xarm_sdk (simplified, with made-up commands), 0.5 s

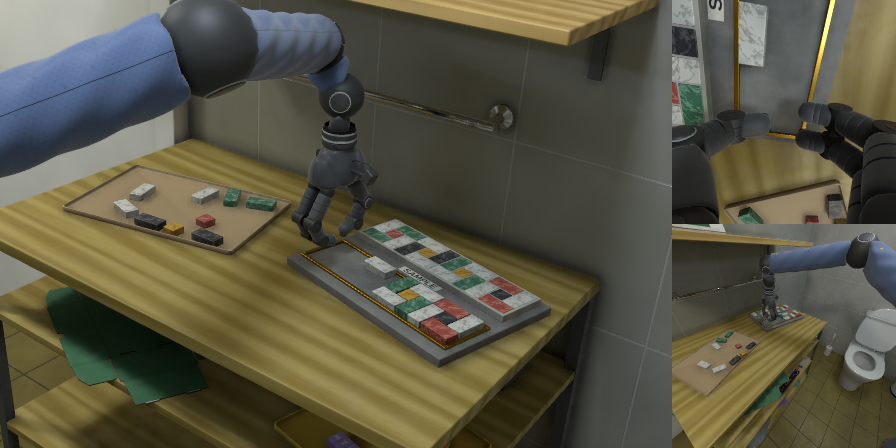R 940 -376 65, 0 0 -100, -100 10 0, 25, tips 0 -25 159, 15 23 161, -15 23 160. Base. Camera -149 -1284 793, 69 57 -44, 66 -75 5
arm.set_servo_cartesian([939.6, -375.8, 65.5, -179.8, 0.0, -95.7])
arm.set_gripper_position(141)
arm.move_thumb(0.0, -24.6, 159.3)
arm.move_index(15.2, 23.1, 160.5)
arm.move_middle(-15.2, 23.2, 160.2)
base.move(0.0, 0.0, 0.0)

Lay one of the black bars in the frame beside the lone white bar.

arm.set_servo_cartesian([895.1, -252.7, 65.0, -180.2, 0.5, -90.0])
arm.move_thumb(0.0, -24.5, 159.3)
arm.move_index(15.2, 23.2, 160.4)
arm.move_middle(-15.2, 23.3, 160.1)
